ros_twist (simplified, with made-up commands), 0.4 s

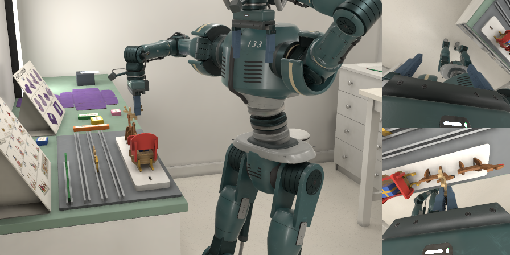R 234 -418 168, -1 1 -100, -40 -92 0, 6. L 237 166 431, 0 0 -100, 0 -100 0, 110. Base. Camera 1205 1122 620, -60 -75 -27, -78 62 -1

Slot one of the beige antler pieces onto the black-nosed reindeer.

right_twist: {linear: {x: -0.001, y: 0.002, z: -0.025}, angular: {x: -0.02, y: -0.01, z: 0.00}}
right_gripper: {position: 0.000}
left_twist: {linear: {x: 0.000, y: 0.000, z: 0.000}, angular: {x: 0.00, y: 0.00, z: 0.00}}
left_gripper: {position: 0.110}
cmd_vel: {linear: {x: 0.000, y: 0.000}, angular: {z: 0.000}}
